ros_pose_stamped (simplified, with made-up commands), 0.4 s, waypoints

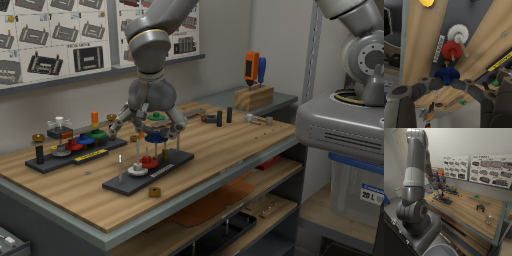R 496 222 991, 18 -35 -92, 93 35 6, 15, tips 0 -22 158, 30 109 168, 0 16 160, -30 109 168. Base. Camera -183 1071 1375, 53 -79 -32, -82 -57 4
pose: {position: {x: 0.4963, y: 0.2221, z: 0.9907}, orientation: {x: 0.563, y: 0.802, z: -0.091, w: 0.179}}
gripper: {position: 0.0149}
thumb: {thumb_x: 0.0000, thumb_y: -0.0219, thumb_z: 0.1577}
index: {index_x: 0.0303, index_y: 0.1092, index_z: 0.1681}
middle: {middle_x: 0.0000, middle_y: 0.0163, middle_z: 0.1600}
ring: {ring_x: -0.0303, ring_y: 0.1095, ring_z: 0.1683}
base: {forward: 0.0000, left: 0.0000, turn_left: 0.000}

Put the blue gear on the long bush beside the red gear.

pose: {position: {x: 0.4969, y: 0.2220, z: 0.9783}, orientation: {x: 0.562, y: 0.802, z: -0.089, w: 0.183}}
gripper: {position: 0.0004}
thumb: {thumb_x: 0.0000, thumb_y: -0.0199, thumb_z: 0.1569}
index: {index_x: 0.0303, index_y: 0.1090, index_z: 0.1688}
middle: {middle_x: 0.0000, middle_y: 0.0138, middle_z: 0.1585}
ring: {ring_x: -0.0303, ring_y: 0.1098, ring_z: 0.1683}
base: {forward: 0.0000, left: 0.0000, turn_left: 0.001}
